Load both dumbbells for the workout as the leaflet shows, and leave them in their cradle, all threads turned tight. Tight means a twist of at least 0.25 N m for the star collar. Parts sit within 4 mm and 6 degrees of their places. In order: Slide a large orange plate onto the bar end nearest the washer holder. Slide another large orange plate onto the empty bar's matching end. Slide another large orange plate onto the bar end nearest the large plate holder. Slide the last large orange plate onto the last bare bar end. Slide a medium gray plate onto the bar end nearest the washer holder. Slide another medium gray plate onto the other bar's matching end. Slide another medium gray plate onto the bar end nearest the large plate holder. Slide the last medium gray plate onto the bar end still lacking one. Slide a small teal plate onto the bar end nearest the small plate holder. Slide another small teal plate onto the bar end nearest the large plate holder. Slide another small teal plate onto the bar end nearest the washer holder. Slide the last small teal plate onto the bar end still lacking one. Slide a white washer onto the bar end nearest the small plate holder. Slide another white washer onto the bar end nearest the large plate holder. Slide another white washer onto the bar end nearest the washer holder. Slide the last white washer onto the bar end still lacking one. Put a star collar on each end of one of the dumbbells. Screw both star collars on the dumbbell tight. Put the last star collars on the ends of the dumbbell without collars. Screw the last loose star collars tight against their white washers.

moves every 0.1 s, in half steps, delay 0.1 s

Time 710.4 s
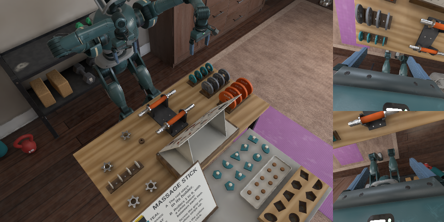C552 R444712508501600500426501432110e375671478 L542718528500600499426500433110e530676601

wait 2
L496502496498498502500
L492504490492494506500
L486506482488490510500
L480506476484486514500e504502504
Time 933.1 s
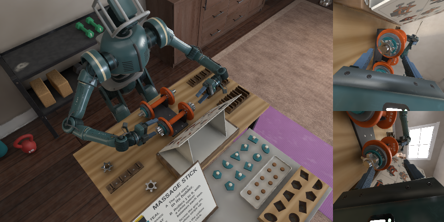C552 R485760430569538562514409540080e379751423 L543774484433542439475410465080e543762582

R548492530432470502500 L526480524562476488500
R550498532434466504500 L528480524560472484500
R550502532438462506500 L528478524558468482500
R548504532440458508500 L528476524554466480500
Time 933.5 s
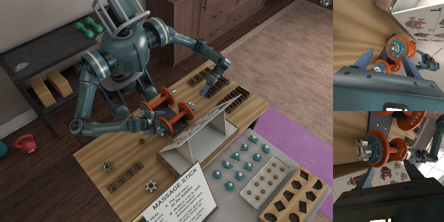C552 R496759437555568549500441581080e397745417 L549769489450574455477438425080e552750581

R546504530442456510500 L528476524552464480500
R548502532446454514500 L530474524548462476500
R548502532450452516500 L530472524546460474500e526444474
R548500532452446520500 L530470526544458470500e528426478
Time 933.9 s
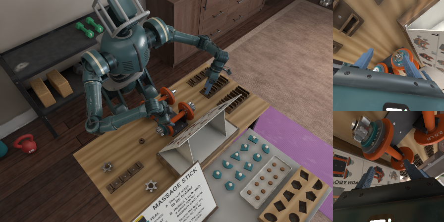C552 R506760444534589531473478594080e420737416 L555764494475594476494474404080e557740575

R546498530456446522500 L532466528538460470500e522428482
R554498536460444526500 L532464528528468476500e516436488
R560498542464446526500e618430559 L528464524518478482500e510450496
R562496544476460520500e600438563 L518476516
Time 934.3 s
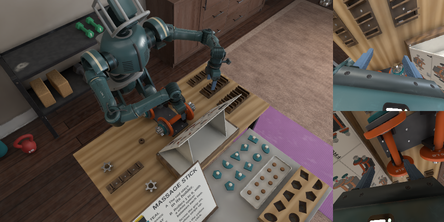C552 R517760452509599509439498579080e446724426 L562756500498600497518498402080e561726572

R554494536488478512500 L504492506502498498500
R532498522494490506500
R512498508498498500500 L500500498
L500500498500500500500
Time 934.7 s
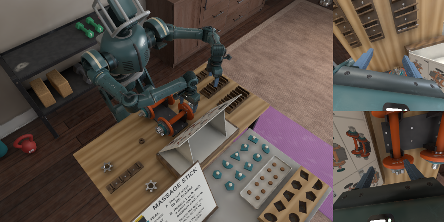C552 R526759458499600499427500569080e456718434 L563754501500600500520499402080e561726572

hold
L500500500
B500497496
B501492488
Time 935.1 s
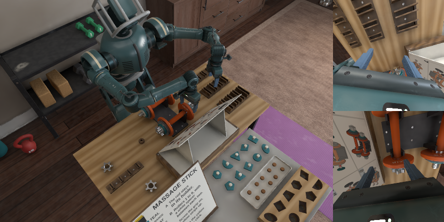C552 R526759458500600500428500569080e455719434 L563754501500600500520499402080e561726571

B502487479
R498502498 B503482471
B503478464
B503474458
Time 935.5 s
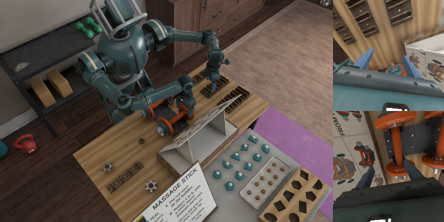C552 R518759449500600500432500573080e447719429 L558754490500600499515499401080e560726561

B503470452
B503467448
B504465444
B504464442
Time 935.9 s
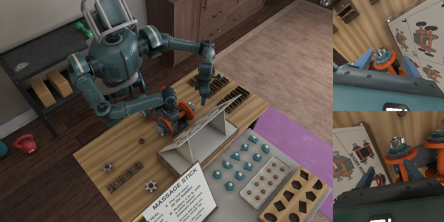C552 R497759429500600500443500582080e423719419 L541755464500600500501500400080e553726534

B504463439
B503463440
B503464442
B503465444
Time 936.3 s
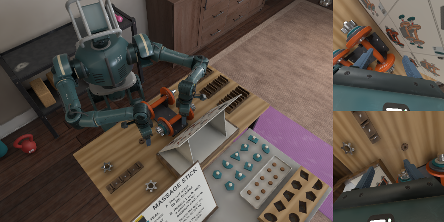C552 R462759406500600500460500592080e383719410 L512754431500600500481500402080e536726493

B504468448
B504471453
B503475459
B502479466
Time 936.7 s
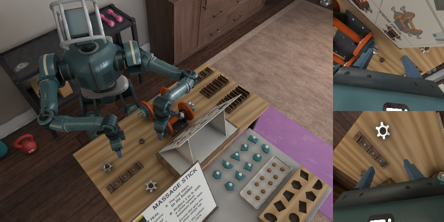C552 R432759393500600500474500597080e357719409 L486754410500600500466500406080e520726470

B502483473
B502488481
B501494489
hold
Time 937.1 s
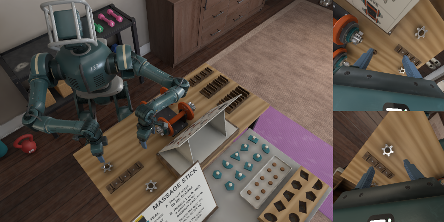C552 R418759389500600500481500598080e347719410 L473754402500600500460500409080e513726461

hold
hold
hold
hold
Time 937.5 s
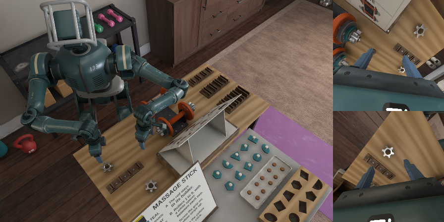C552 R417759389500600500482500598080e346719410 L472754402500600499459499409080e512726460

hold
R500532500 L502518480e496494492
R498568500 L504540456e490496482
R496604498 L506560430e476510466
R496618498 L508574416e464522454
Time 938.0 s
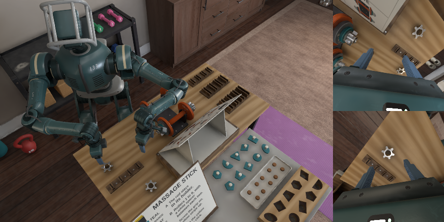C552 R417769389500600500482500598080e345725411 L473760395500600500459500409080e509726456

R496606500 L508580410e456526450
R496582500 L508584408e448524444
R498542500 L508580408500502500500
L508576412
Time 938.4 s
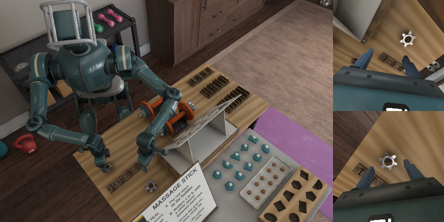C552 R416789388500600500482500598080e344734412 L474777376499600501459500409080e498731444

L506564428
L504548448
L502524472
hold
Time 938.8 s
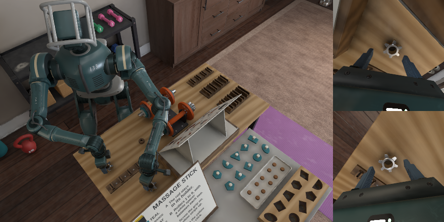C552 R416790388500600500482500598080e344734412 L476789363499600501458501409080e488733437

hold
L500500498
hold
L500500500
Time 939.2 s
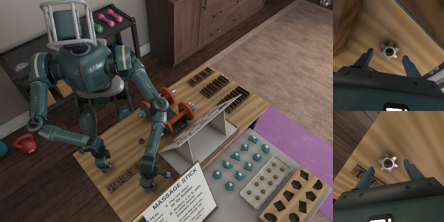C552 R416790388500600500482500598080e344734412 L476790362499600500458500409080e487733436

hold
hold
hold
R502500500
hold
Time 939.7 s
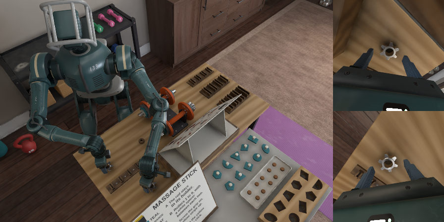C552 R416790388500600500482500598080e344734412 L476789362499600500458500409080e487733436

hold
hold
R502522500 L500522498500498498500
R502542500 L498542498
R502548500500500502500 L494550500500498500500
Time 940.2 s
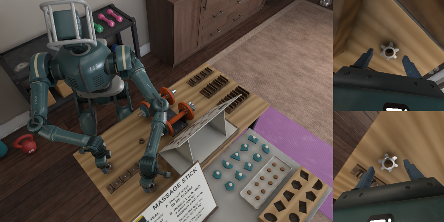C552 R417792388500600500482500598080e345736413 L476792362500600500459500409080e485735436

R502540500 L496542498
R502524500 L498524498
hold
hold
